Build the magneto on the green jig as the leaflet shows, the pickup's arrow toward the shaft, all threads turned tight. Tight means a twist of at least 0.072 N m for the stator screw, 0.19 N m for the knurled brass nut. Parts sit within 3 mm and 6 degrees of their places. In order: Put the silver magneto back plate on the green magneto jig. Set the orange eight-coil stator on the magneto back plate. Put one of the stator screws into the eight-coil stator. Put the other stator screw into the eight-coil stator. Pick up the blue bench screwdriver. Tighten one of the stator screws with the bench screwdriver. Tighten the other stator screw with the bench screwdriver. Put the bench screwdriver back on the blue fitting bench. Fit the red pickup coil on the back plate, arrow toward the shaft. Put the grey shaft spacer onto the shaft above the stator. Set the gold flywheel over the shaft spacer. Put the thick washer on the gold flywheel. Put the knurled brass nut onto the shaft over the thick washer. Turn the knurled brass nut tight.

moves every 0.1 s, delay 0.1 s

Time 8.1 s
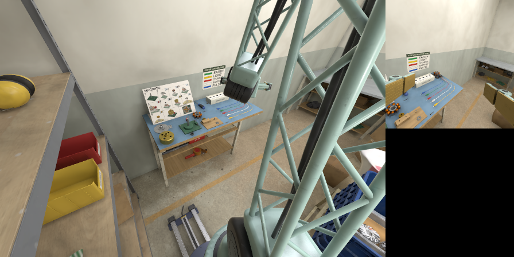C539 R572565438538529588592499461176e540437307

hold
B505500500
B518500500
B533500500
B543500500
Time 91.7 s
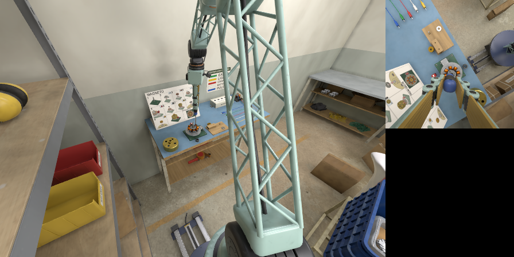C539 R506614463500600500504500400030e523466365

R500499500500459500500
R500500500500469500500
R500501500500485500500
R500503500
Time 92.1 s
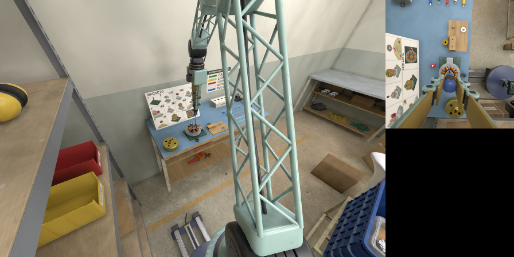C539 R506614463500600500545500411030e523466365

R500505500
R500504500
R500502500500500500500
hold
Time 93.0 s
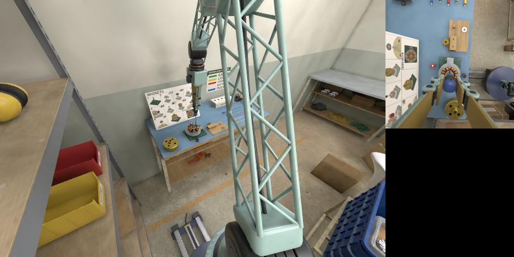C539 R506615463500600500530500405030e523466365

R500502500500542500500
R500502500500542500500
R499502500500542500500
R499502500500542500500
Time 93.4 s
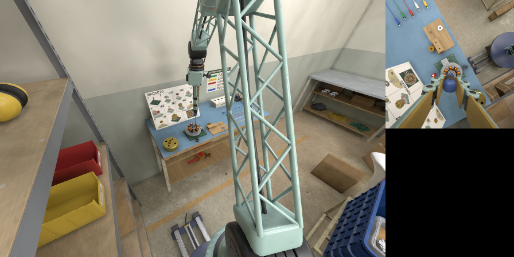C539 R506615463500600500470500405030e523466365

R499502500500542500500
R500502500500542501500
R500502500500542501500
R500502500500542501500
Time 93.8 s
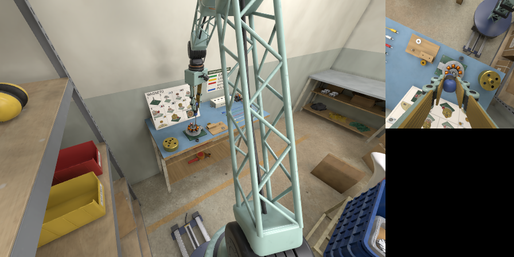C539 R505615463500600500421500439030e523466365

R499502501500542500500
R499502500500542500500
R499502501500542501500
R500502500500542501500
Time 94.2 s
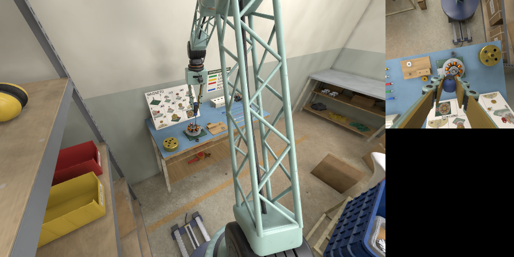C539 R505615463501600500400501503030e522466366

R500502501500542501500
R500502500500542500500
R500502501500542500500
R500502500501542501500
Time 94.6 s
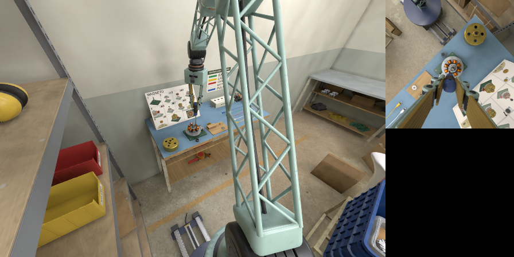C539 R505615463501600500420501559030e522467366

R500502501501542501500
R500502501501542500500
R500502501500542500500
R500502501501542500500
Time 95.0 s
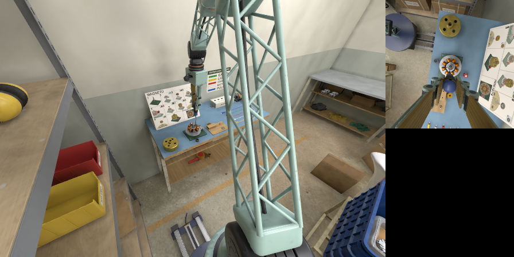C539 R505615463501600499461501592030e522467366

R501502500501541501500
R500502501501542500500
R500502501501542500500
R500502500501542500500
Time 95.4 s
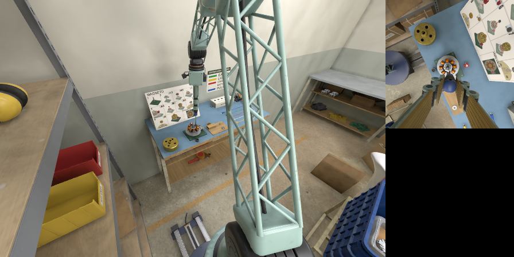C539 R505615463501600499520500598030e523467366

R501502500501542500500
R501502500501542501500
R501502501500542500500
R500502500500542500500
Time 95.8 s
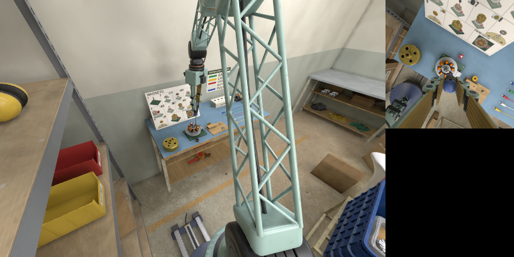C539 R506615463500600500573500569030e523467366

R500500500500534500500
R500497500501518500500
R500495500501498500500
R500495501500477500500
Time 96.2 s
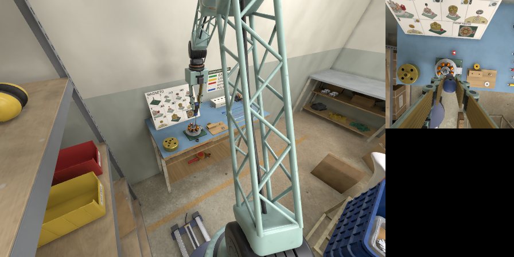C539 R506614463500600500589500547030e523466365

R500498500500464500500
R500500500500459500500
R499500500500459500500
R499500500500459500500
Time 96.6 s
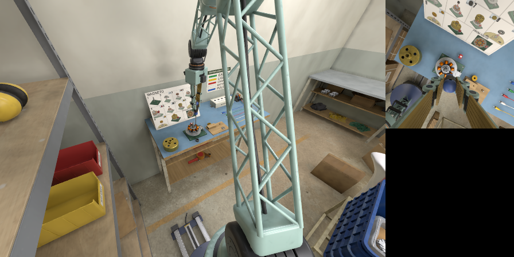C539 R505614463500600500543500590030e523466365

R500500500500459500500
R500500500500459500500
R500499500500459500500
R499500500500459500500
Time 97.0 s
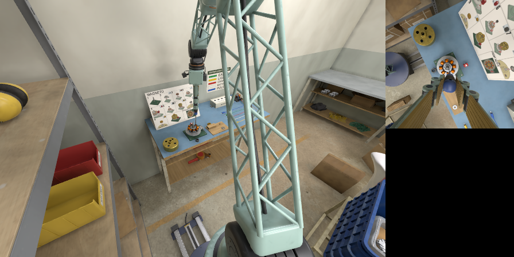C539 R505614463500600500492500600030e523466365

R500500499500459500500
R500500499500459500500
R500500500500458500500
R500499500500458500500
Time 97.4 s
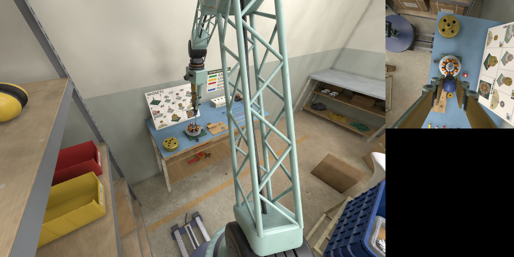C539 R505614463500600500436500577030e523466365

R500500500500459499500
R500500499500459500500
R499500500500459500500
R500499500500459500500
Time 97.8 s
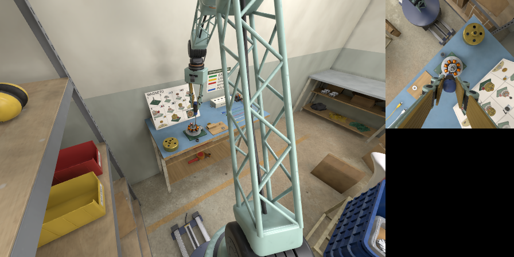C539 R505614463500600500402500520030e523466365

R500499499500459500500
R501500499500459500500
R501500500500458500500
R500500500500458500500
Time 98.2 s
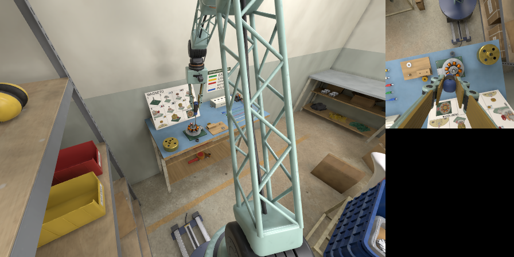C539 R505614463500600500406500467030e523466365

R500500500500459500500
R500500500500459500500
R501500500500459500500
R501500500500458500500
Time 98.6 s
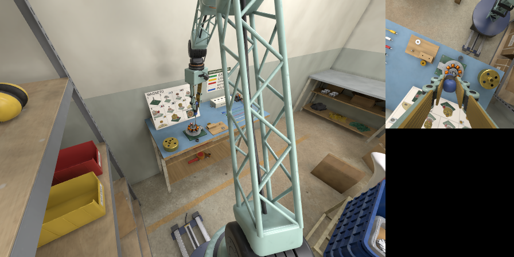C539 R506614463500600500447500415030e523466365

R500499500500459500500
R500499500501459500500
R500500500501459500500
R501500500500458500500
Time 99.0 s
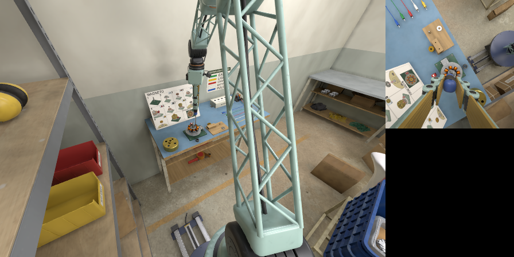C539 R506614463500600500498500400030e523466365

R501500500500459500500
R500500500500464500500
R500500500500479500500
R500501500
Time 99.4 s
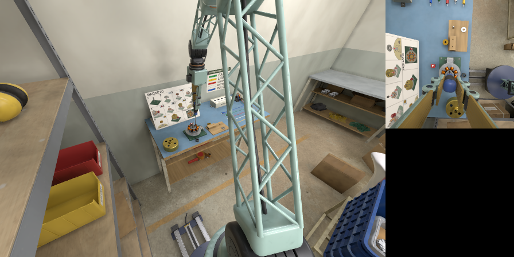C539 R506614463500600500545500411030e523466365

R500504500500499500500
R500505500
hold
R500501500
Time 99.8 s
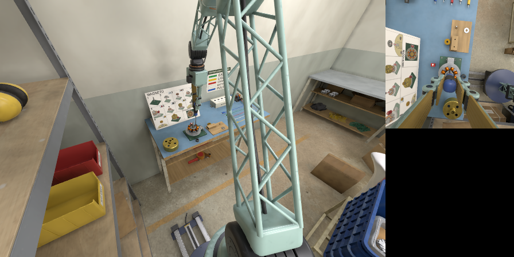C539 R506615463500600500546500411030e523466365

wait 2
R500501500500517500500
R500501500500534500500
R500502500500541500500
R499502500500542500500
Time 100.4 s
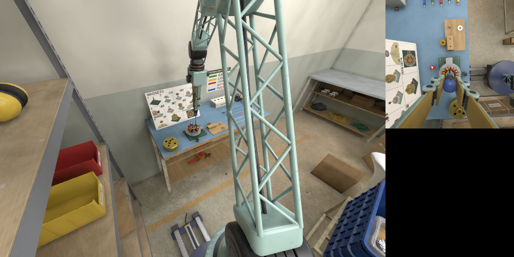C539 R506615463500600500509500400030e523466365

R499502500500542500500
R499502500500542500500
R500501500500542500500
R500502500500542501500
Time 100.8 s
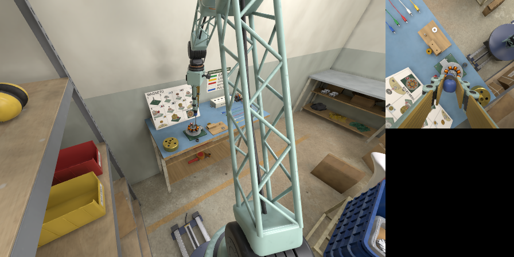C539 R505615463500600500457500410030e523466365

R500502500500542501500
R499502500500542500500
R499502500500542500500
R499502500500542500500
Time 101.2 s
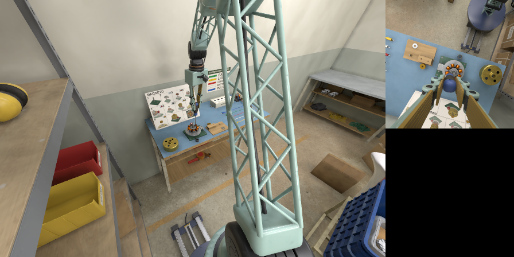C539 R505615463501600500413501451030e522466365

R500502500500541501500
R500502501500541501500
R500502501500542501500
R500502501500542501500
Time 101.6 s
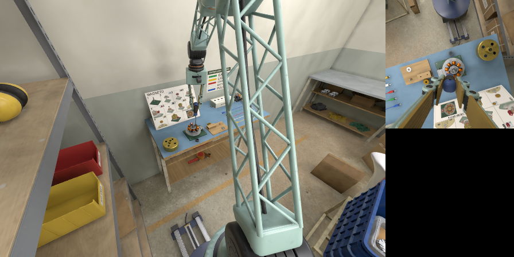C539 R505615463500600500400500508030e522466366

R500502500500542500500
R499502500501542500500
R499502500501542500500
R500502501500542501500
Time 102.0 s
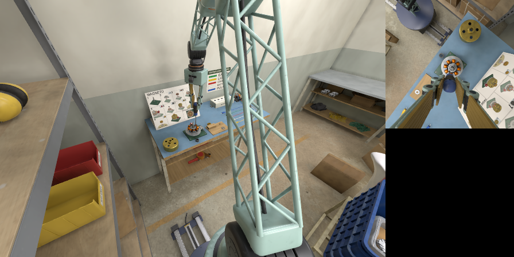C539 R505615463501600500423501564030e522466366

R501502501500542501500
R501502501501542501500
R500502500501542500500
R500502501501542500500
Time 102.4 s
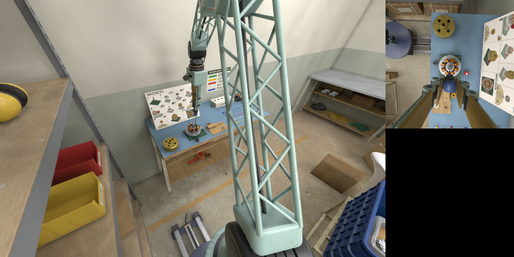C539 R505615463500600500474500597030e523467366

R500502501500541500500
R500502500501541500500
R501502500501542500500
R501502500501542500500
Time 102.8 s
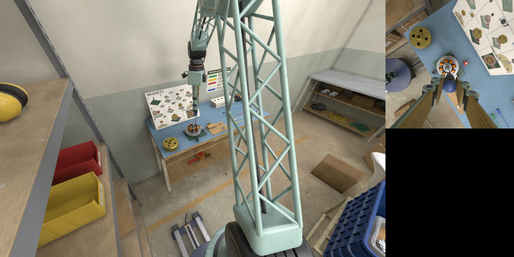C539 R505615463500600500533500594030e523467366

R501502501501542500500
R500502501500542500500
R500501500501541500500
R500499500501528500500
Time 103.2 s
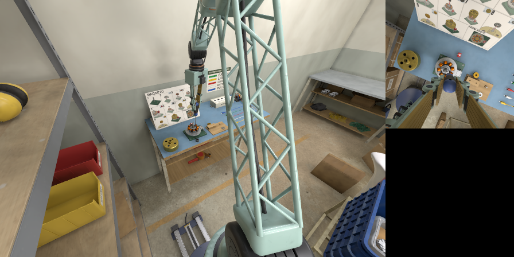C539 R506615463500600499585500552030e523467366

R500496500
R500495501500489500500
R500496500500470500500
R500499500500461500500
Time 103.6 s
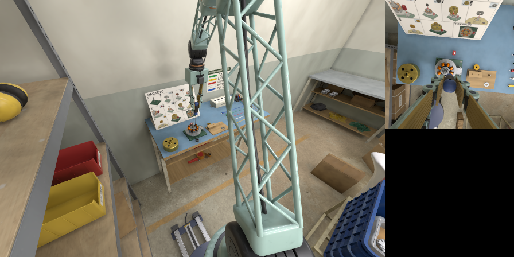C539 R506614463500600500584500555030e523466365

R500500500500459500500
R499500500500459500500
R499500500500459500500
R500500500500459500500
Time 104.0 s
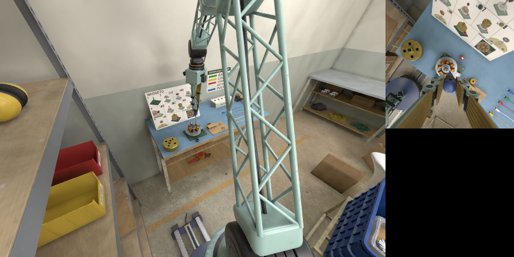C539 R505614463500600500538500592030e523466365

R500500500500459500500
R500500500500459500500
R499499499500458500500
R500499499500458500500
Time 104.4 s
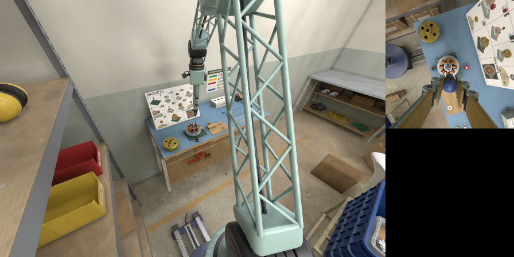C539 R505614463500600500479500598030e523466365

R500500500500459500500
R500500500500459500500
R500500500500459500500
R500499499500459500500
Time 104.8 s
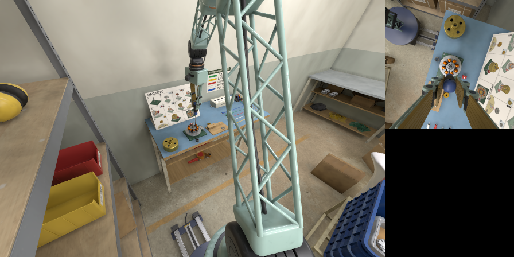C539 R505614463500600500422500562030e523466365

R500500500500459500500
R500500500500459500500
R500500500500458500500
R500500499500458500500
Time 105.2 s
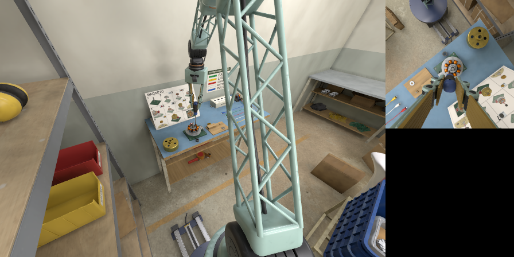C539 R505614463500600500400500506030e523466365

R500500499500459500500
R500500499500459500500
R500499500500459500500
R501499500500459500500
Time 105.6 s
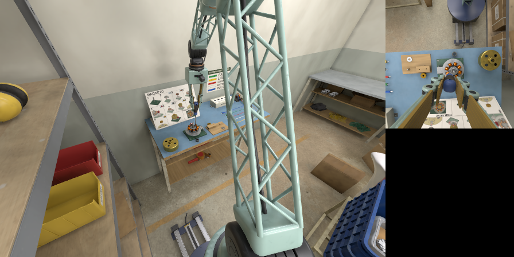C539 R505614463500600500411500455030e523466365

R501500500500459500500
R501500500501458500500
R500500500501458500500
R500499500500459500500
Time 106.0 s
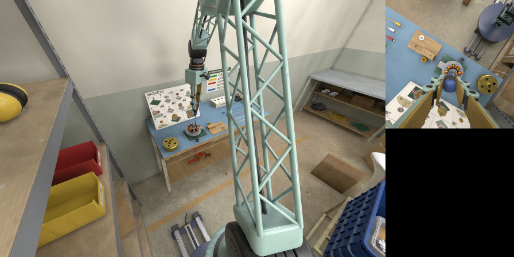C539 R506614463500600500453500412030e523466365

R500500500500459499500
R501500500500459500500
R500500500500459500500
R501500500500459500500
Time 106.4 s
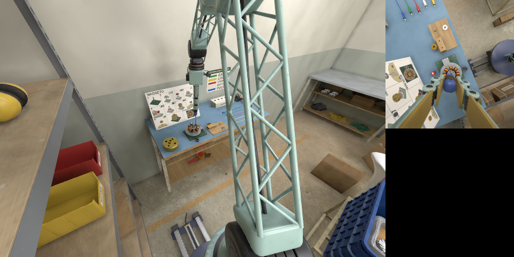C539 R506614463500600500511500401030e523466365

R500500500500469500500
R500500500500485500500
R500502500
R500505500
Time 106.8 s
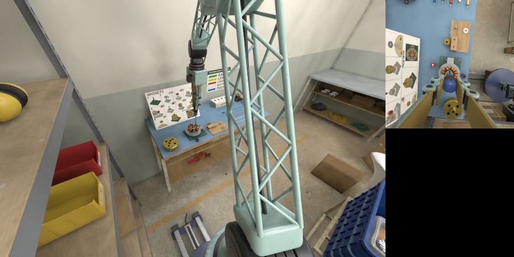C539 R506614463500600500546500411030e523466365

R500505500500500500500
R500502500
hold
hold
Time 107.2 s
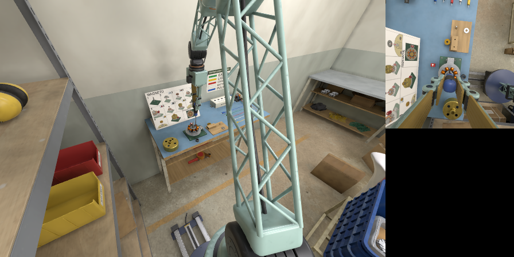C539 R506615463500600500546500411030e523466366

R500502500500517500500
R499502499500534500500
R499502500500543500500
R500502500500543500500
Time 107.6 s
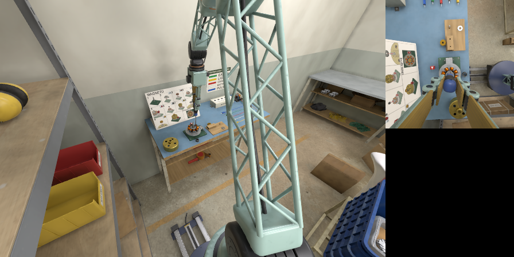C539 R506615463500600500509500400030e523466365

R500502500500543501500
R500502500500543501500
R499502500500543500500
R499502500500543500500
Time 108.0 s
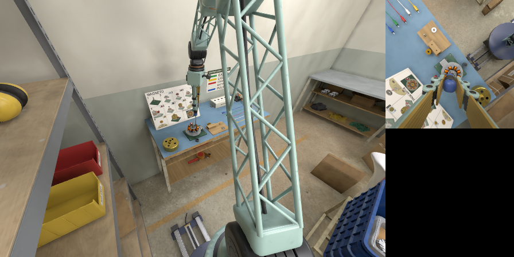C539 R506615463500600500456500410030e523466366

R499502500500543500500
R500502500500543501500
R500502501500543501500
R500502500500543501500
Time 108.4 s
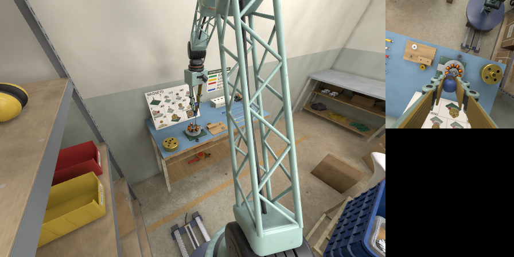C539 R505615463500600500408500460030e523466366

R499502501500543500500
R499502501500543500500
R499502501500543500500
R500502500501543501500
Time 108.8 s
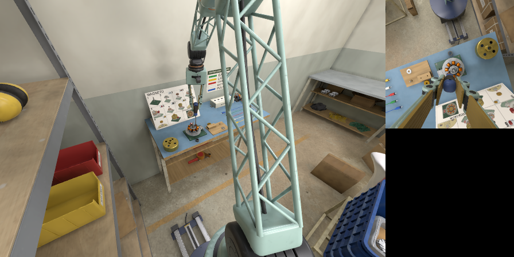C539 R505615463501600500402501521030e522467366

R500502500501543501500
R500502501500543501500
R500502501500543500500
R500502501500543500500
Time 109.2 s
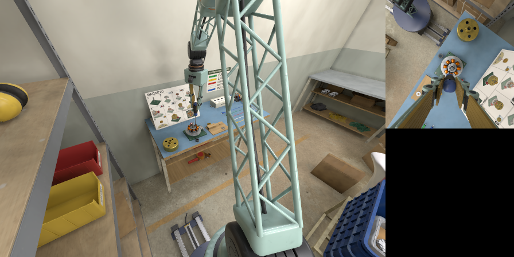C539 R505615463500600499427501568030e522467366

R500502500501543500500
R501502500501543500500
R501502501501543500500
R500502501500543500500
